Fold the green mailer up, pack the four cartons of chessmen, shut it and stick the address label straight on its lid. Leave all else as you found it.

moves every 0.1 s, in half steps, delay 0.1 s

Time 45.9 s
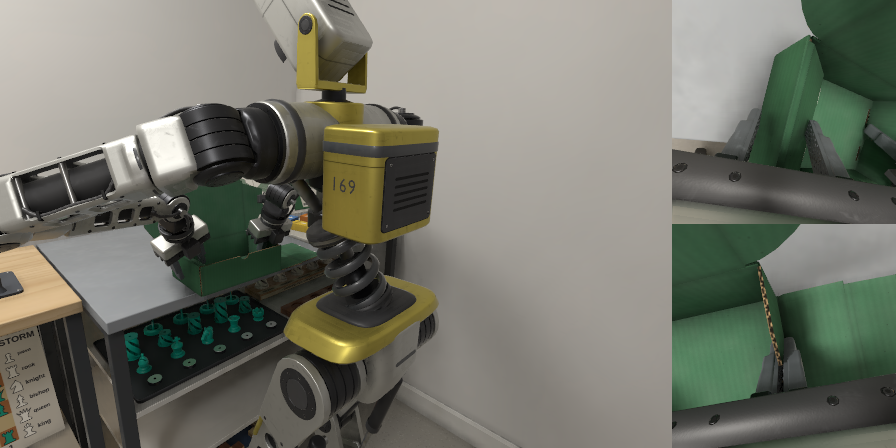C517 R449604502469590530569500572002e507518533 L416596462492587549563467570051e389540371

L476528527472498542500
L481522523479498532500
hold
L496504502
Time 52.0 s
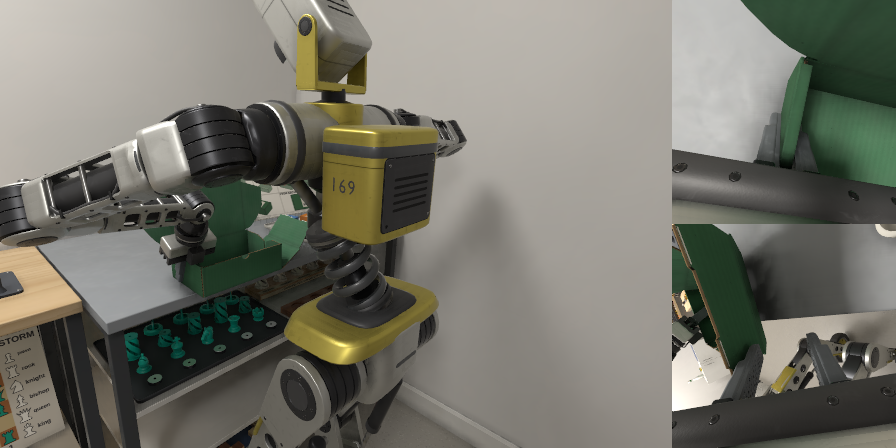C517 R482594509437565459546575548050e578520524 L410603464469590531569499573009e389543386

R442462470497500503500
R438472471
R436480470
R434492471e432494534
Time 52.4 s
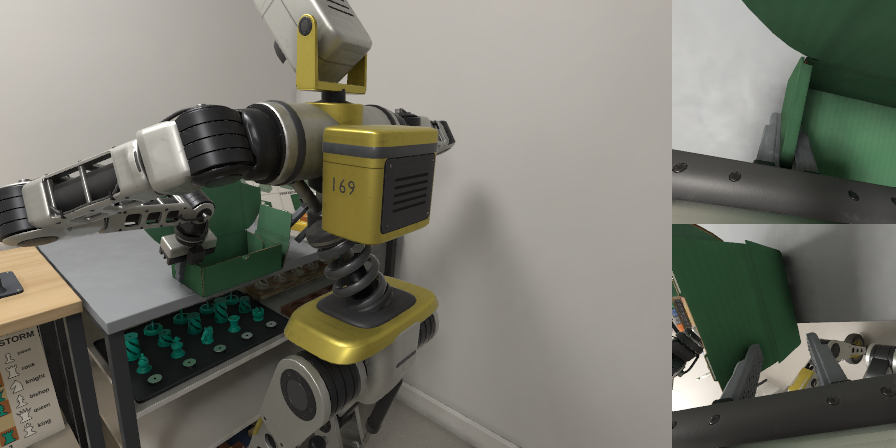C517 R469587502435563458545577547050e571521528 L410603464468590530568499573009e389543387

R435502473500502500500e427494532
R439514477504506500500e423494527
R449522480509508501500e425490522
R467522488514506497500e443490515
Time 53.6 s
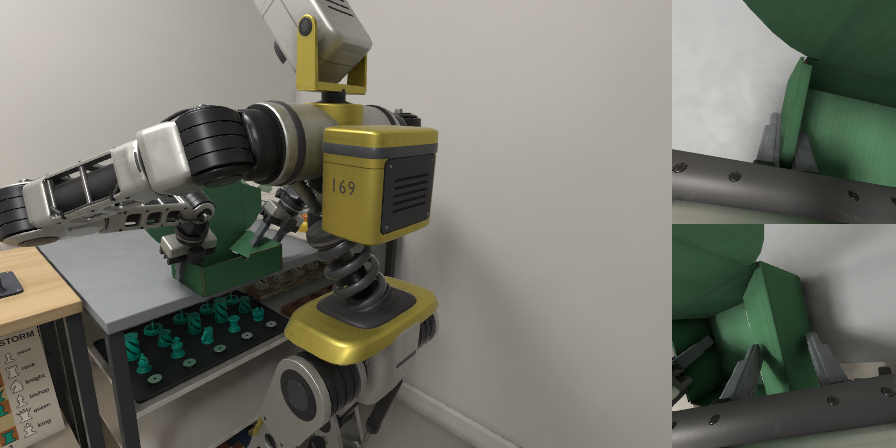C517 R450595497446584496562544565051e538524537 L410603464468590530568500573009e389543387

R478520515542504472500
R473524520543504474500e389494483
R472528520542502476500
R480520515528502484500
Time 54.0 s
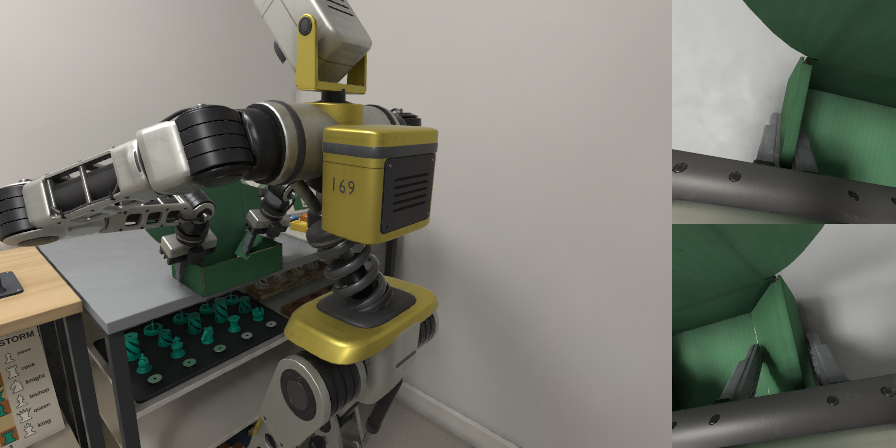C517 R445600500462589524569510572050e517525535 L410603464468590530568500573009e389543387

hold
R500502504502500499500
hold
hold
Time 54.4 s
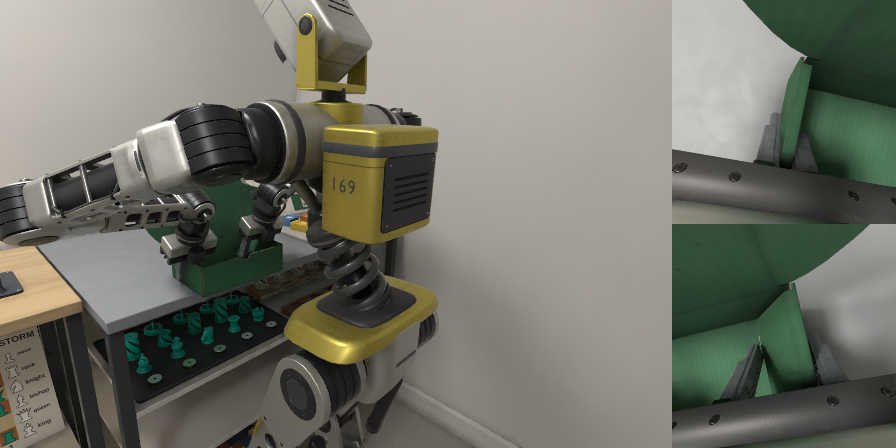C517 R443602502466588532569500572051e508525532 L410603464468590530568500573009e389543387

R507500508502500499460
R514500514502498499460
R513500510498496501490
R513502512500498500490
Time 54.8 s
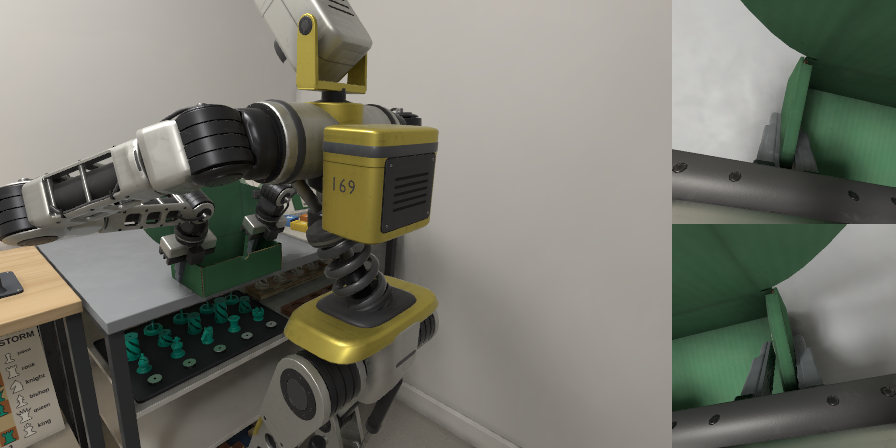C517 R445601504466588532568500573022e510525533 L410603464468590530568500573009e389542387

R511500511502500499490
R507502508502500499481
hold
hold
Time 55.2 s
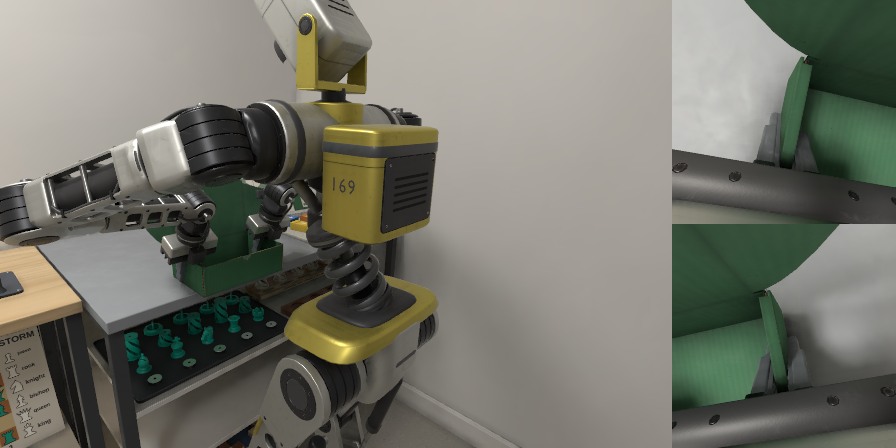C517 R447601505465588532568500573009e513525534 L410603464468590530568500573009e389543387

hold
R500510500499500498497
R500520500
R501530502500500500500
R503538501500500500508
R503540501
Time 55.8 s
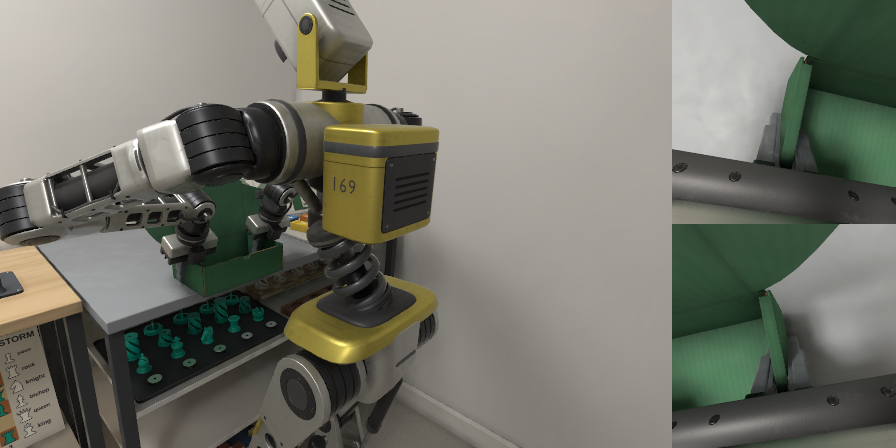C517 R446602505466588532568500573009e513525534 L410603464469590530568500573009e389543387

R501534502503500503508
R500530504504500505500
hold
R500528504
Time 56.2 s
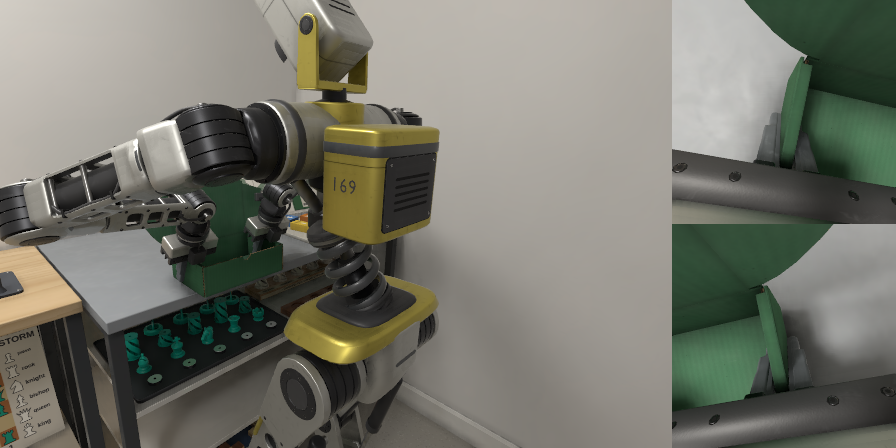C517 R447603505468590530568500573010e513525534 L410603464468590530568500573009e389543387

hold
R500520504507500506540e497508499
R504474500507500508540e503484503
R511422495507500508531e517456510
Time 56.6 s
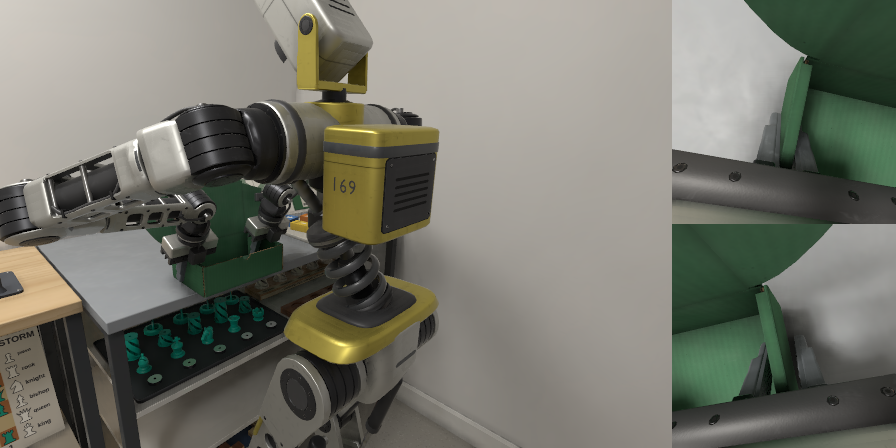C517 R447603504468590529568500573040e512525534 L410603464468590530568500573009e389543387

R526384485502502504500e527438513
R547386487496508495500e539436510 Le501504497
R556426536496528495500e561456512
R556466589497550497500e578478511 L494502502
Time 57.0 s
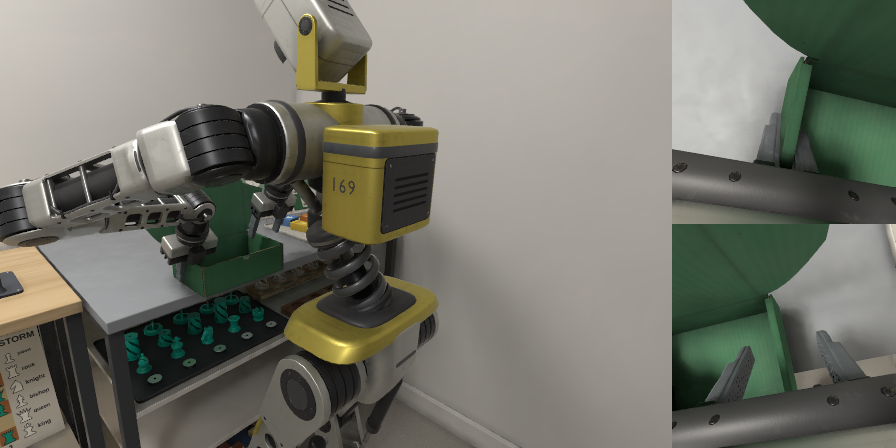C517 R453584503469590531570500571071e518514536 L410603464469590531569499573009e389543387

R557492617499562498500 L485498515
R553500625499564498500 L473496528
R553506625500566500500 L468496537
R553508625500566500500e544502497 L466498538500502500500
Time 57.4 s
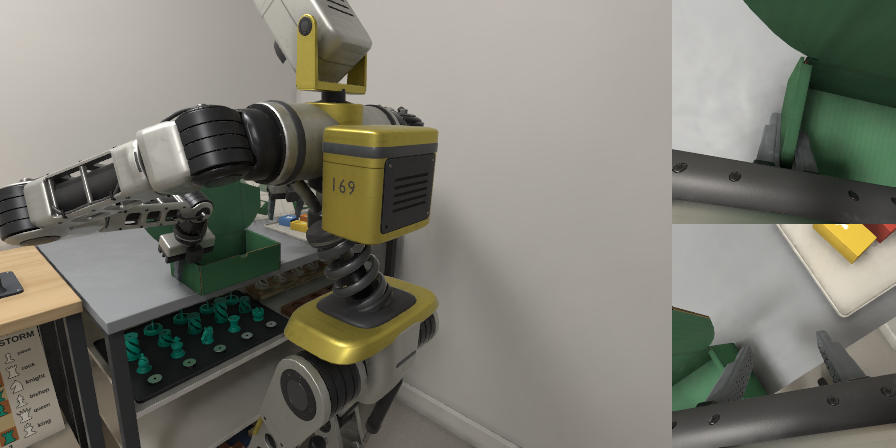C517 R465579525485591539593500537071e535512538 L407603467468590531569500573009e389543388

R553510623502564499500 L468502537
R550510622502564499500 L472504533
R554514621500564500500 L482502518
R554514621500564500500
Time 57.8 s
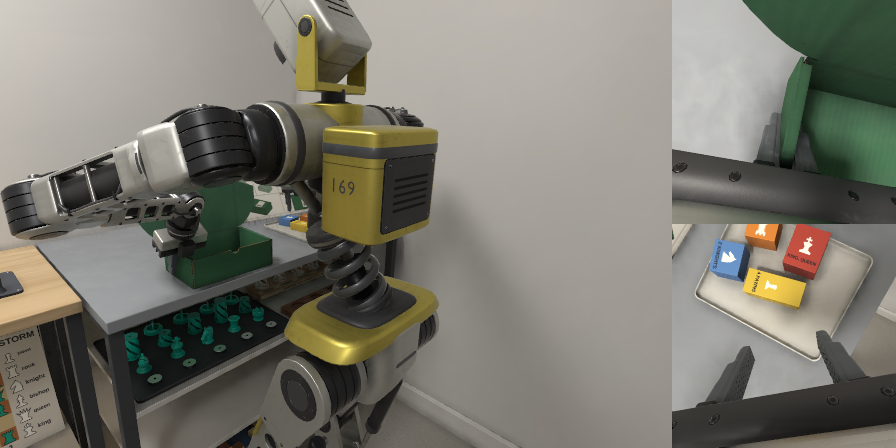C517 R475581548502591542600500495071e543513537 L401603474469590530569500572009e389542392

R553516619502564499500e486504502 L498502501
R547514610502560499500
R528508568502536499500
R507504523
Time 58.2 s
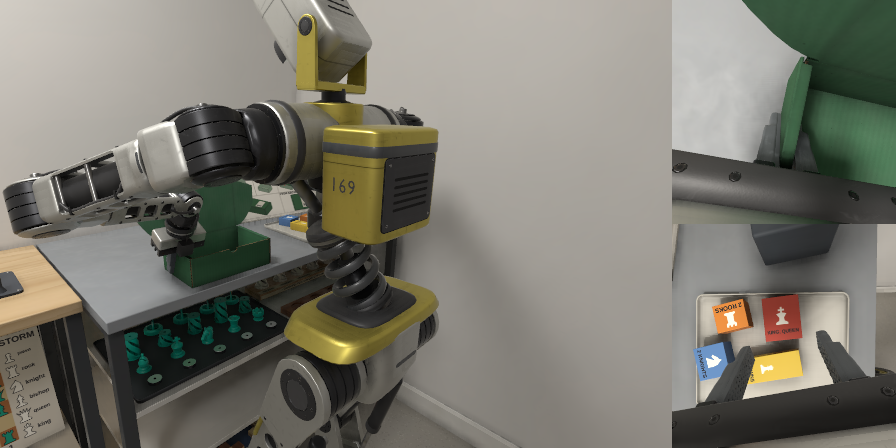C517 R488584577524591535583500445071e541515537 L400603475469590530569500572009e389542393

R498498501
hold
R501506502 L500502500503500501531
R505530507
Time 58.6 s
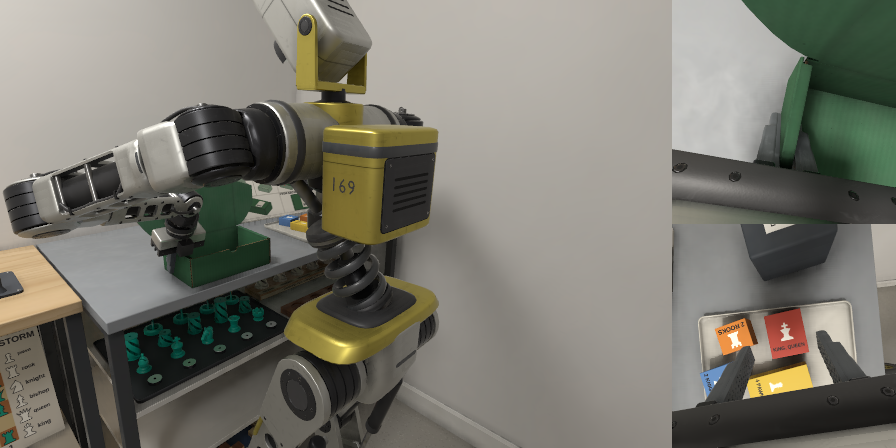C517 R489585580526591534580500440071e540515537 L400603475469590530569500572009e389542393

R512556513 L501496497
R513562512 L508458493504500505500e491478495
R509552507 L515412485505498507500
R504542505 L520392470503504501500
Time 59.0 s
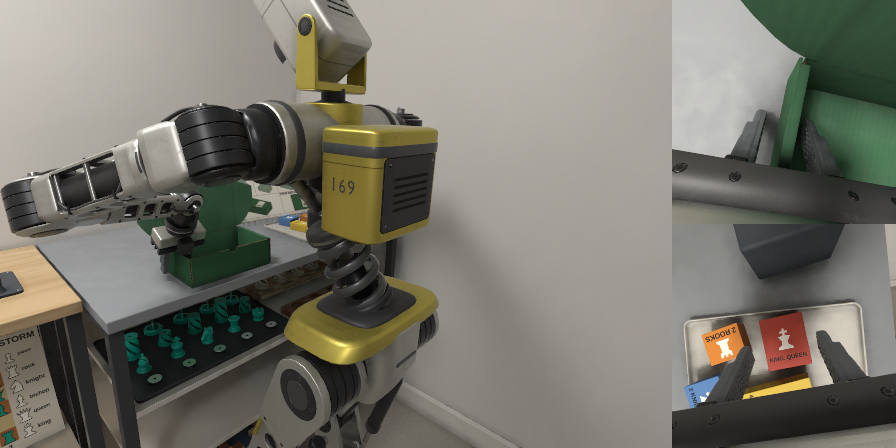C517 R491594582526591534580499441071e539519537 L400599475468589532569499572040e388540392

R502538504 L516398461500516496500
R500524500 L496420458508542494500
R502508499 L477444460518566497500
L470464463525572498500
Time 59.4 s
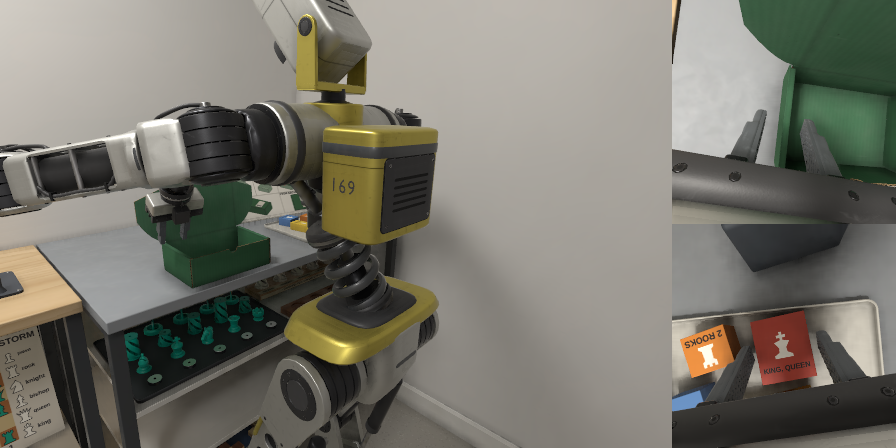C517 R492602583526591534581499441071e538522537 L403579467474588539579496561040e385530381

R500500500 L472474468526568500500e524466380
L473478472524562501500e527470407
L472478475522556502500e525482434
L474482474520552501500e520488453
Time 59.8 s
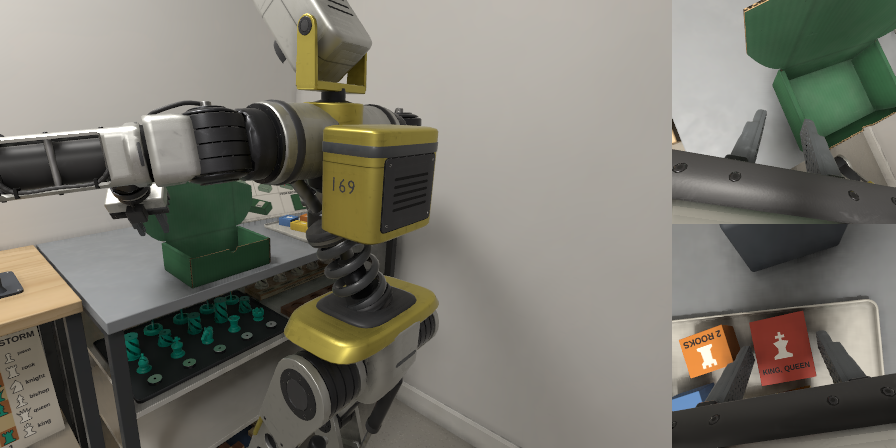C517 R492602583526591534581500441071e538522537 L397572460500579561598489514040e389523355

L477482475520552501500e515494468
L479482474520552501500e511508480
L480482472520552501500e507518491
L476480467522558502500e502528504
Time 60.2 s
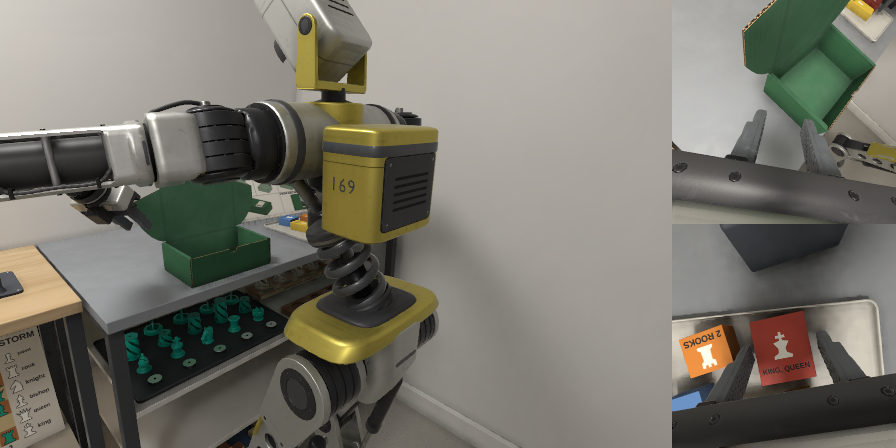C517 R492602583525591534581500441071e538522537 L391568454524570567596490475040e393523347

L471474460527570502500e492528523
L477476464526564500500e489524531
L488486481515534500500
L500498496504510500500
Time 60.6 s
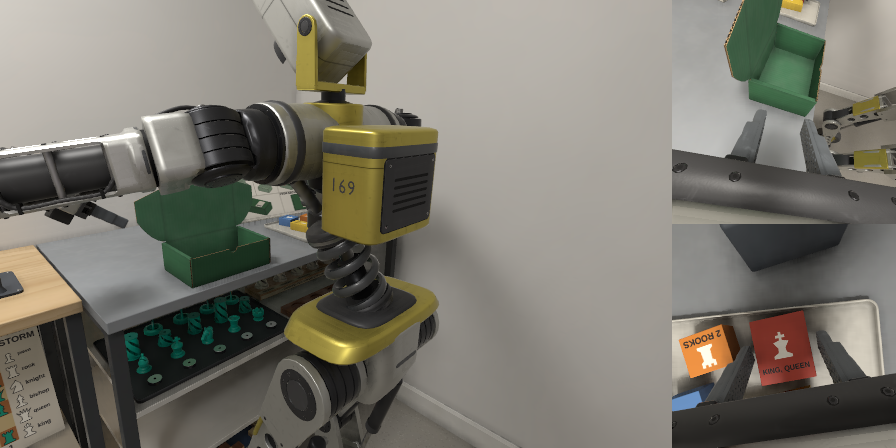C517 R492602583525590534581500441071e538522537 L385563447553558561576499435040e392528350

L502502499500502500500
L500502500
hold
hold
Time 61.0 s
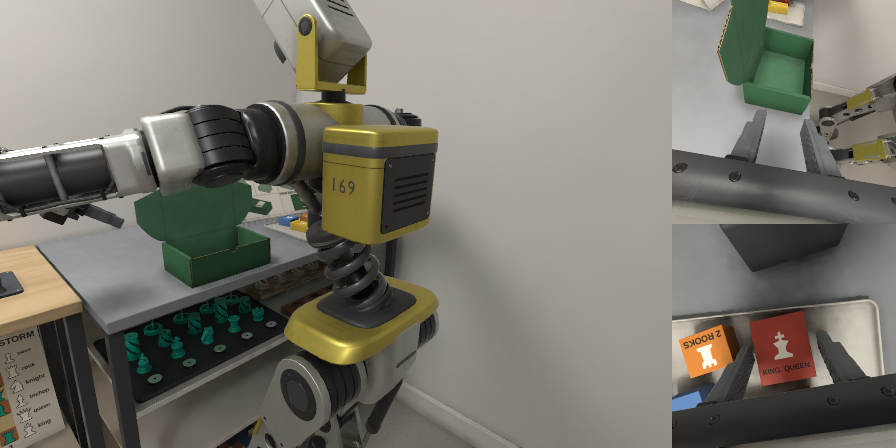C517 R492602583525590534581500441071e538522537 L385563446556557560573500431040e392529351

R500500500500500500460
R500500500500500500460
R500500500500500500460
R500500500500500500490
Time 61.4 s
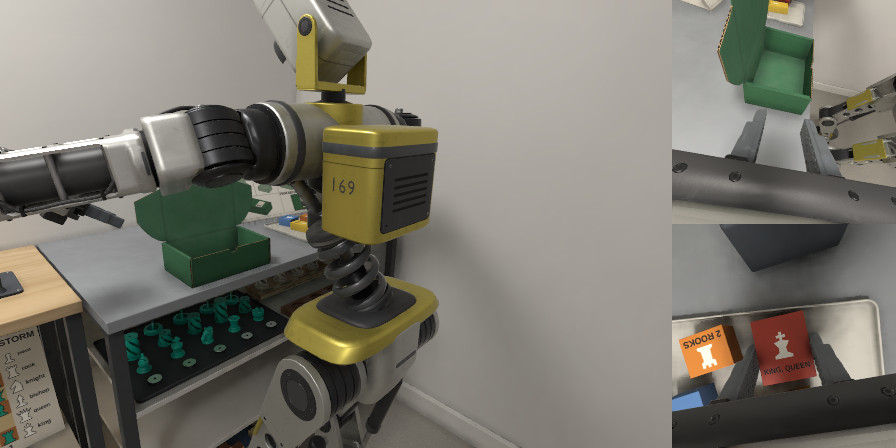C517 R492602583525591534581500441053e538522537 L385563446556557560573500431040e392529351

R500496500500500500490
R500466500500500500490
R499428498
R489412485500494500500
R477418466500484500500
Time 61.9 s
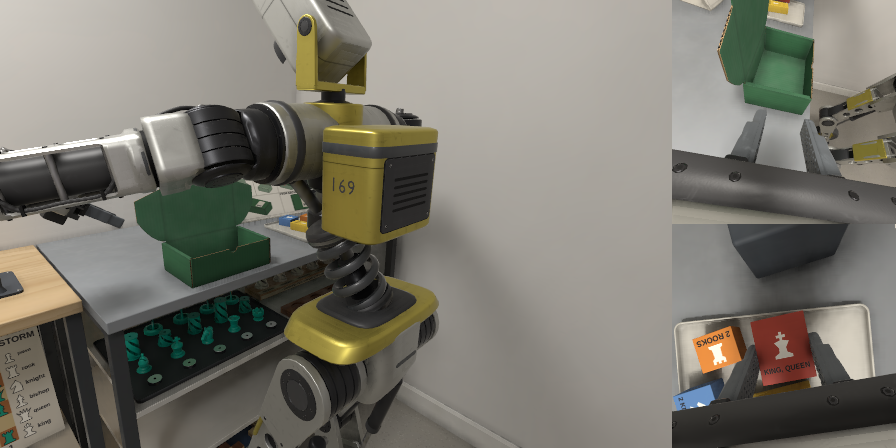C517 R492595583525590534581500441053e540519537 L385563446556557560573500431040e392529351

R456446436500468500500e510470498 L500500500
R441472410500456500500
R432488396499450498500
R429490395497450499500
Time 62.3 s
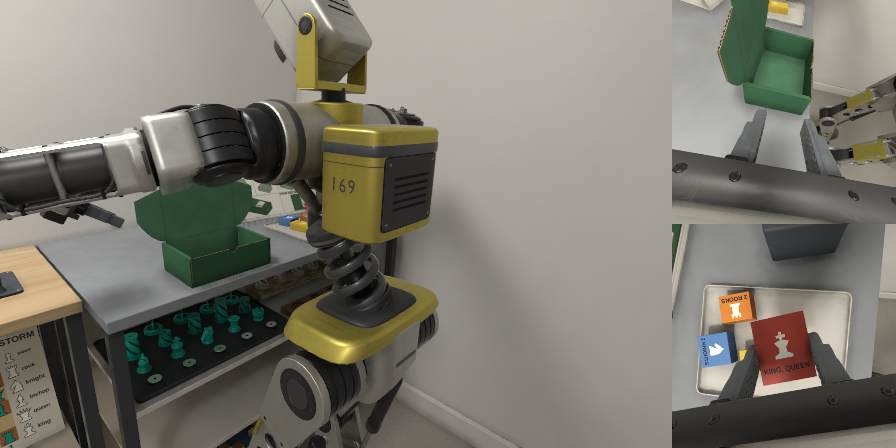C517 R483582570517590539592500460053e543513537 L385563446556557560573500431040e392528351

R425492397498448501500
R423494397500448500500e453492502
R419496397500448500500e442490500
R414496401498448501500e434492497
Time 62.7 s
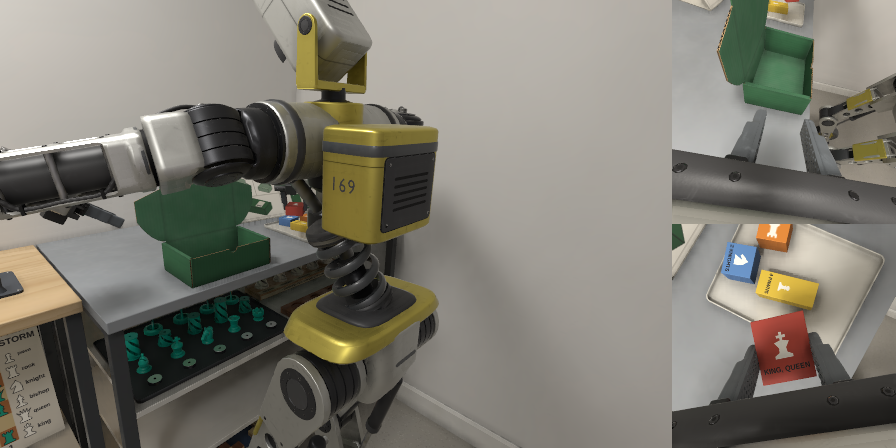C517 R467580547502590543600500497053e535513538 L385563446556557560573500431040e392528351

R411498405498448501500e425496492
R406498409500448500500e422498489
R405500409500446500500e417500482
R403500410498446501500e422500478
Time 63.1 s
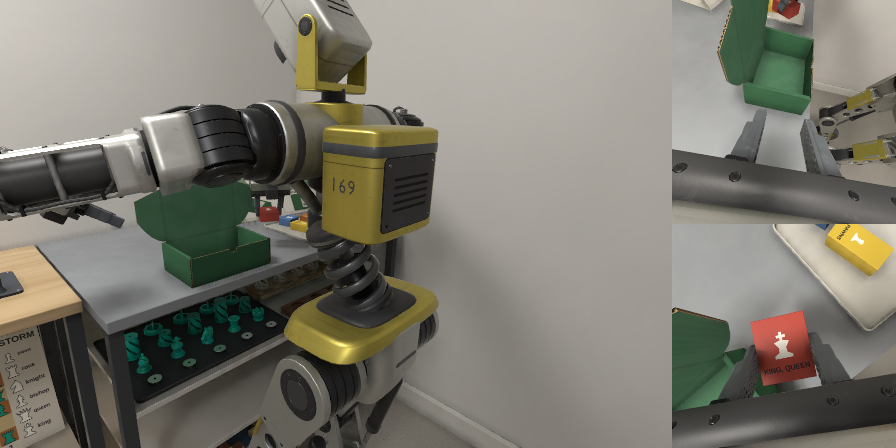C517 R448580527485591540593499536053e519511536 L385563446556557560573500431040e392528351

R403500410498448501500e419500471
R409500414500450500500
R440498444501466502500
R478500479
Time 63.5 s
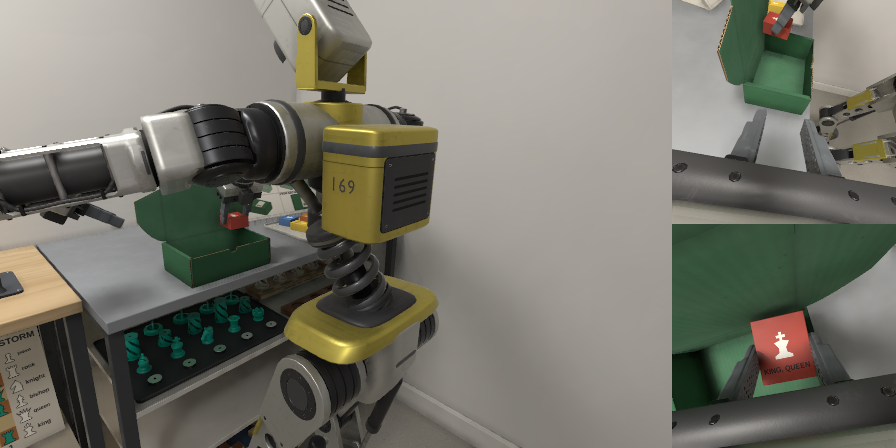C517 R428580507472591531573499569053e501512530 L385563446556557560573500431040e392528351

hold
hold
hold
hold
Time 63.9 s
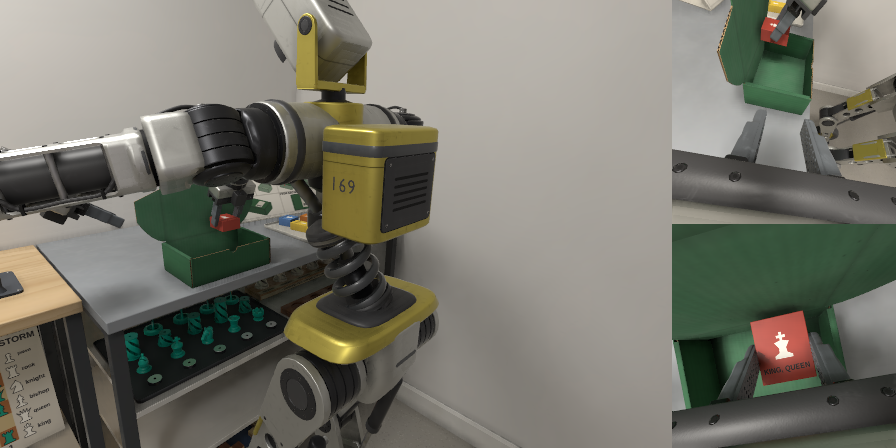C517 R425580505469591529569500573053e499512529 L385563446556557560573500431040e392528351

R501536502
R500574500
R500590500
R500584500
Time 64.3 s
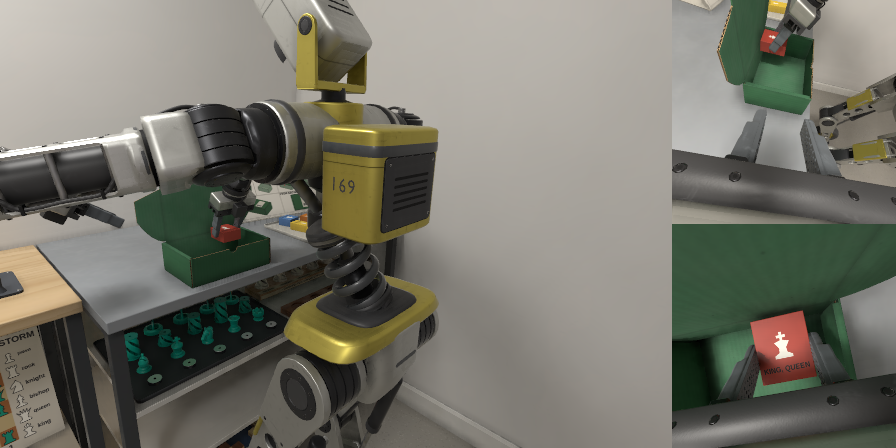C517 R425590505470591529569500572053e498517528 L385563446556557560573500431040e392528351

R502564499
R502542499e493518494
R500520500
hold
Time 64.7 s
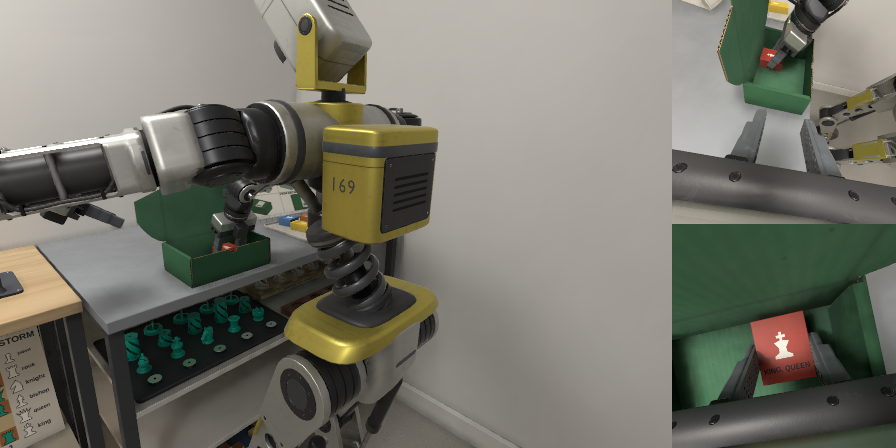C517 R425602505469591529569500572053e497524527 L385563446556557560573500431040e392528351

hold
R500502500499500498514
R500502500499500498512
hold
hold
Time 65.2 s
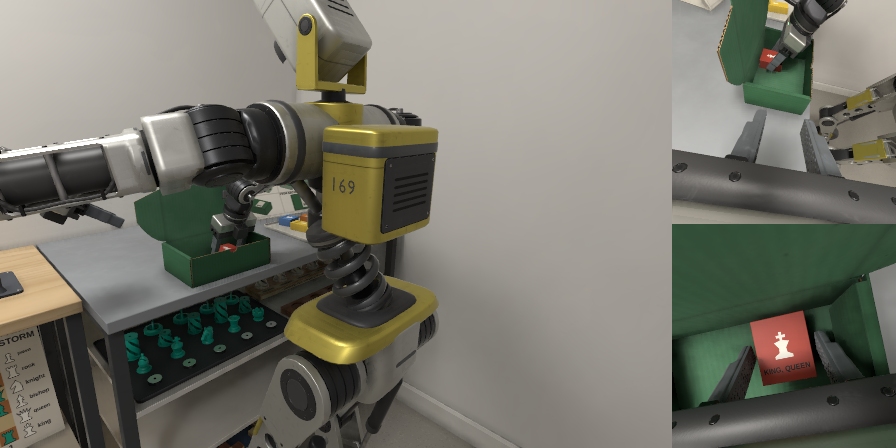C517 R425602505470591529569499573067e496524527 L385563446556557560573500431040e392528351

R500490500
R500452500
R501410502
R511394511
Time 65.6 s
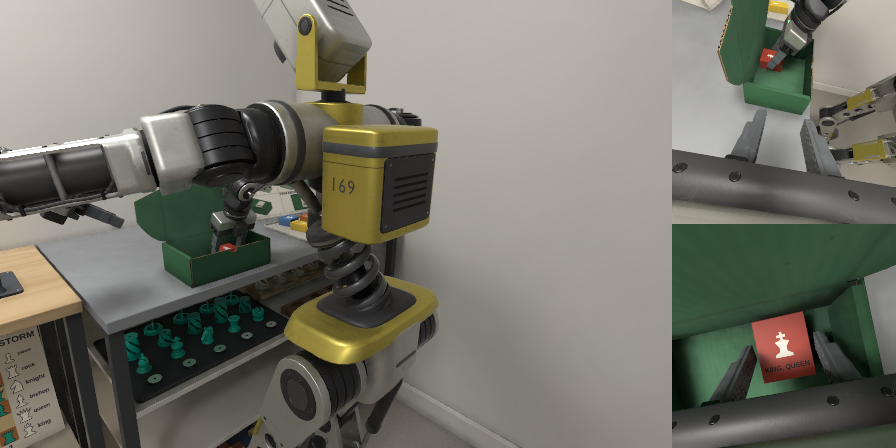C517 R425599505470591529569500572065e497522527 L385563446556557560573500431040e392528351

R528406525500498500500
R559444554497494499500e581460534
R587482581497492497500e613478538
R600500595496490495500e633490534
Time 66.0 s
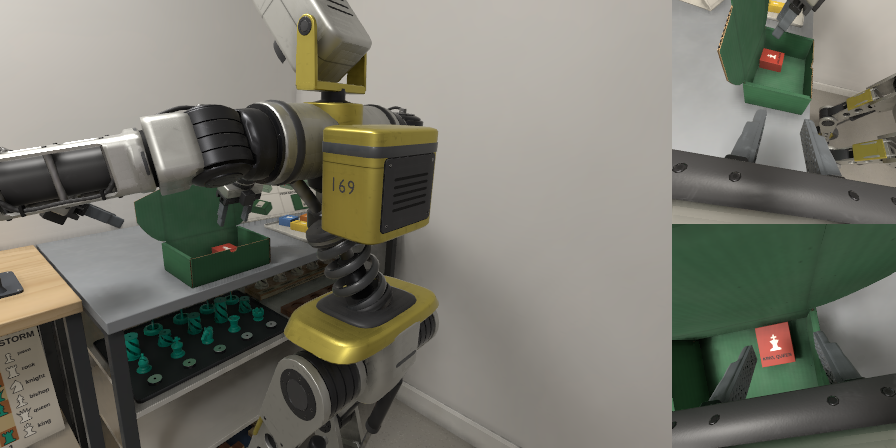C517 R431580511469591528567500574065e508512533 L385563446556557560573500431040e392528351

R599502600498490494500
R594502604498492494500
R588506609496492495500
R576506616497490497500
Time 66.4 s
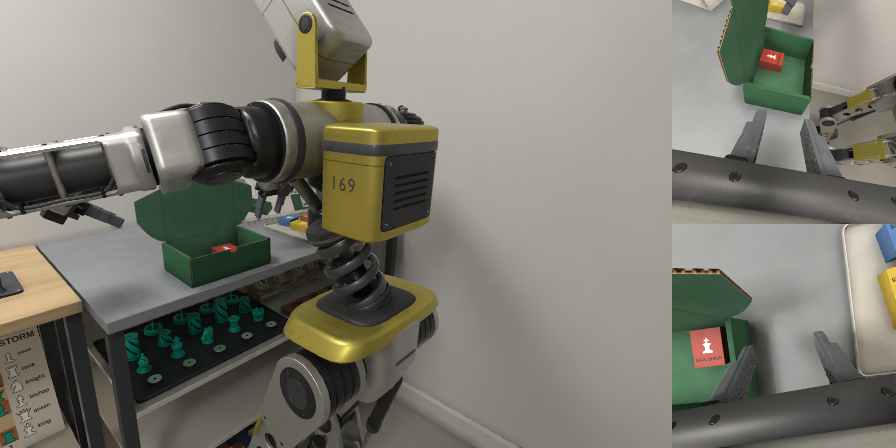C517 R453580532471593524562499578065e536511538 L385563446556557560573500431040e392528351

R567508622498490496500
R559508627498492496500
R551508630498492496500e519500494
R546510633498490496500
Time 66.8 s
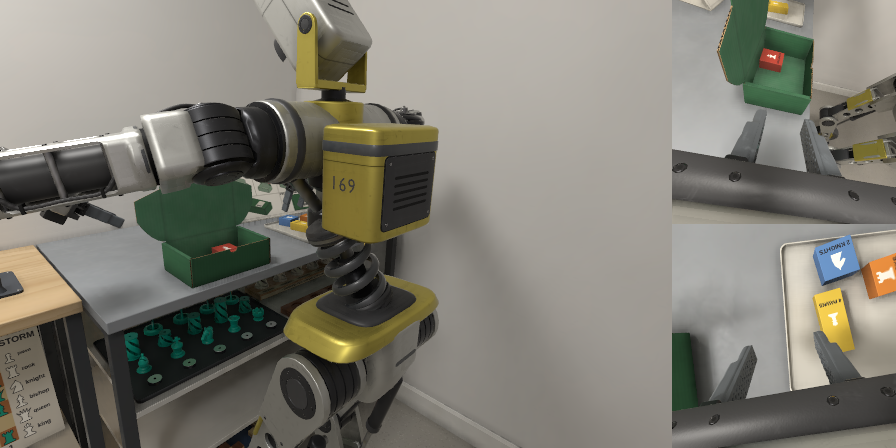C517 R467581558471594520557500582065e553513535 L385563446556557560573500431040e392528351

R541508632498490496500
R538510625498492496500
R535510617500492496500
R524506581
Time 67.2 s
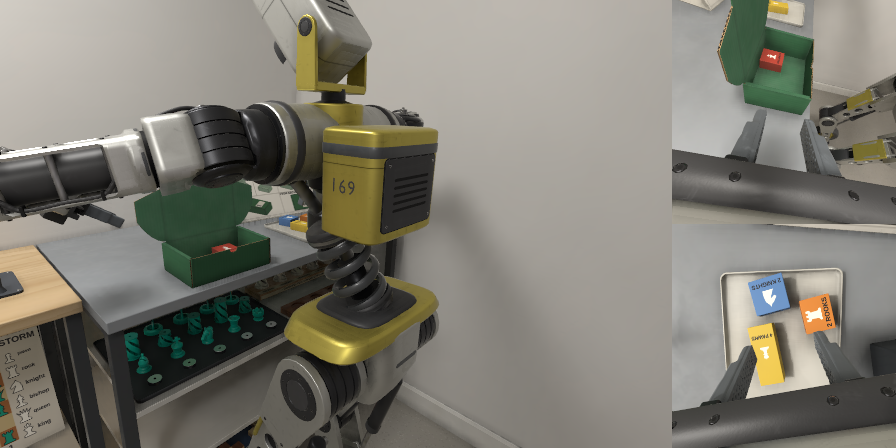C517 R476583583472595516552501585065e549515536 L385563446556557560573500431040e392529351

R509504533
hold
hold
R500500500
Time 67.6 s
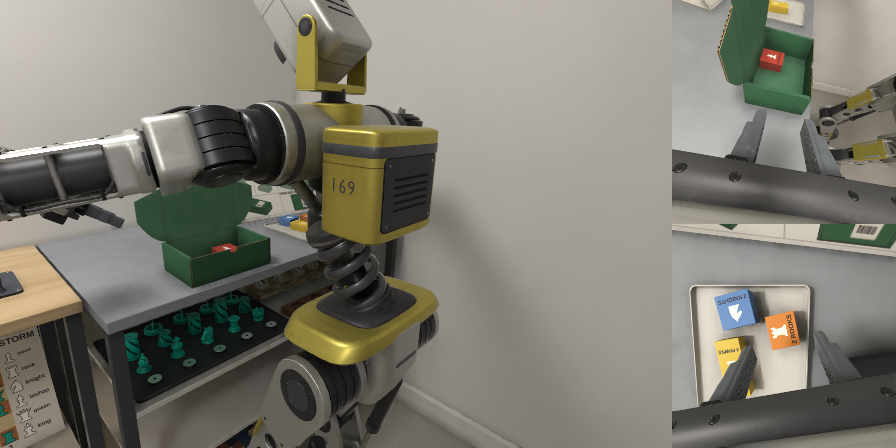C517 R480584596473595515550500587065e544517537 L385563446556557560573500431040e392529351

hold
R498508501500500500505
R489536505
R483560507
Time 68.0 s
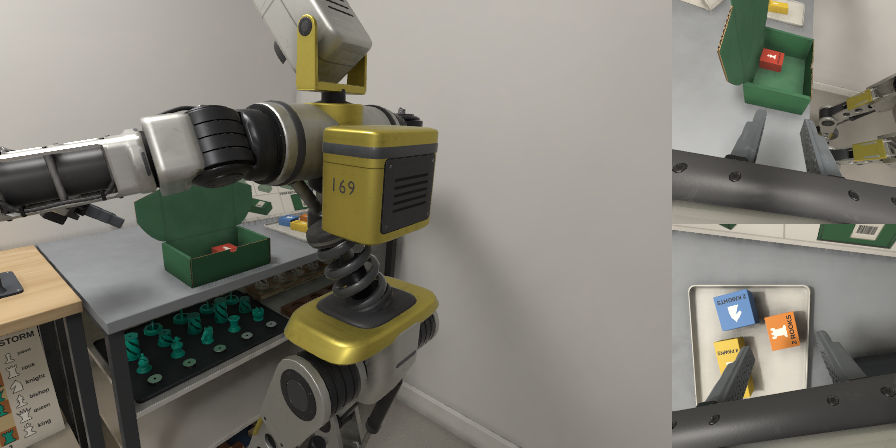C517 R480585597473595516550500587070e544517537 L385563446556557560573500431040e392529351

R487562505
R493552503
R496544502
R497538503
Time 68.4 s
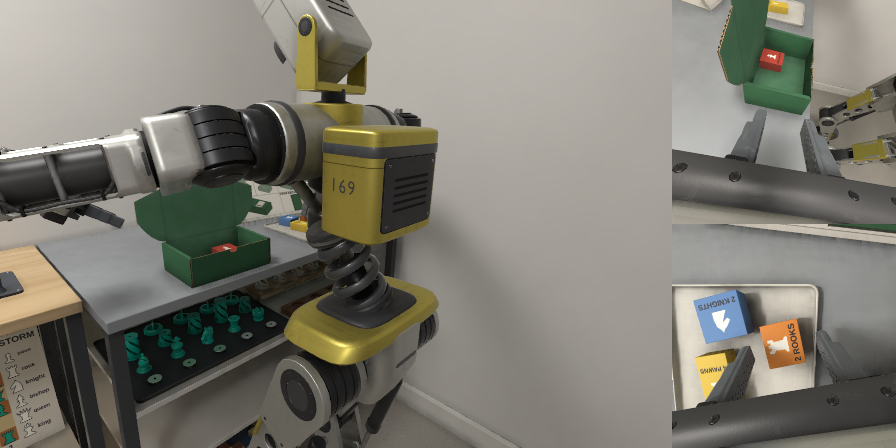C517 R477597598473595515550500587070e537523537 L385563446556557560573500431040e392529351

R498522501
hold
hold
hold
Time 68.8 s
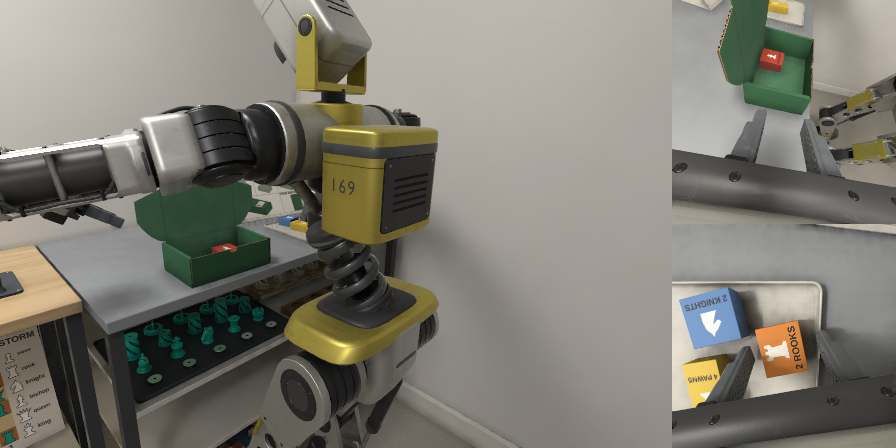C517 R477602598473595516550500587070e535526537 L385563446556557560573500431040e392529351

R500500500500500500460
R500500500500500500460
R500500500500500500460
R500500500500500500490
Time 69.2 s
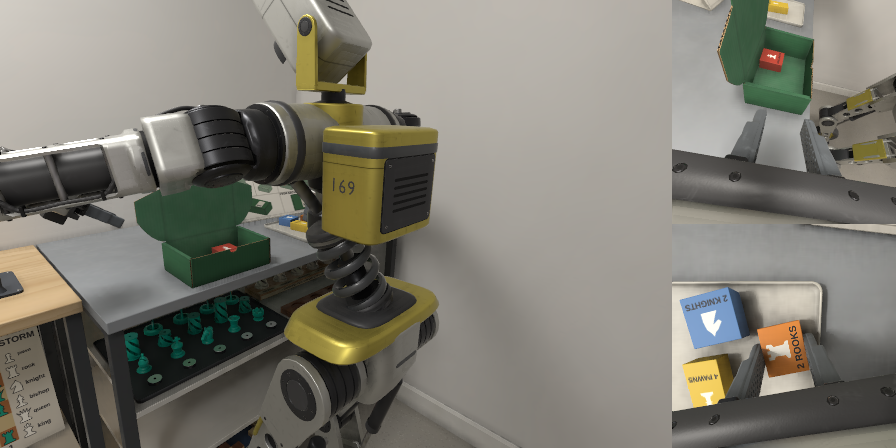C517 R477602598473595516550500587042e535526537 L385563446556557560573500431040e392529351

R500488500500500500490
R500450500500500500490
R499416492
R493410466e539446501
